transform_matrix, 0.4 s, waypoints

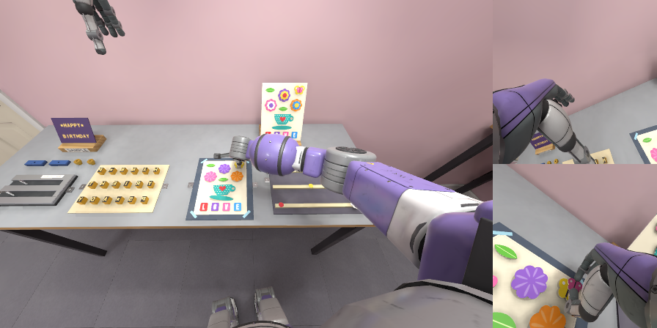R 548 -76 23, 0 0 -100, 98 -19 0, 8, tips 18 30 107, 18 62 108, 6 44 67, -10 41 60. L 553 182 492, 0 0 -100, -100 0 0, 96, tips 15 12 123, 21 -106 124, 4 -106 125, -13 -107 122. Base. Head -11 52. Camera 87 -15 595, 61 -12 -78, -20 -98 0
right matrix: 0.192 0.981 -0.004 0.548 0.981 -0.192 -0.003 -0.076 -0.004 -0.003 -1.000 0.023; gripper: 0.008; thumb: 0.018 0.030 0.107; index: 0.018 0.062 0.108; middle: 0.006 0.044 0.067; ring: -0.010 0.041 0.060
left matrix: -0.001 -1.000 0.002 0.553 -1.000 0.001 -0.003 0.182 0.003 -0.002 -1.000 0.492; gripper: 0.096; thumb: 0.015 0.012 0.123; index: 0.021 -0.106 0.124; middle: 0.004 -0.106 0.125; ring: -0.013 -0.107 0.122
base: 0.000 0.000 0.000
head: -0.198 0.899

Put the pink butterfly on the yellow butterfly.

right matrix: 0.192 0.981 -0.001 0.548 0.981 -0.192 -0.002 -0.076 -0.002 0.000 -1.000 0.014; gripper: 0.000; thumb: 0.017 0.032 0.106; index: 0.018 0.056 0.106; ring: -0.010 0.041 0.059
left matrix: -0.001 -1.000 0.002 0.552 -1.000 0.001 -0.003 0.182 0.003 -0.002 -1.000 0.492
